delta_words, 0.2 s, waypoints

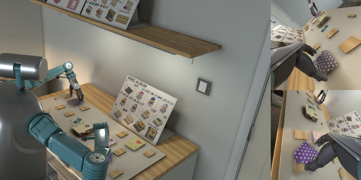R -101 949 1169, 8 100 -6, -1 6 100, 82, tips 15 -2 124, 21 95 125, 4 95 125. L -350 953 1739, 1 100 0, -74 1 68, 88, tips 15 4 124, 21 -99 125, 4 -98 125. Base. Camera 1005, 3 44 90, 100 -8 0

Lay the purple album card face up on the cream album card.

R right 1 down 4 tipnear 1 close 1t500501500i500500500m500500500 L right 0t500500500i500500500m500500500 B500500500
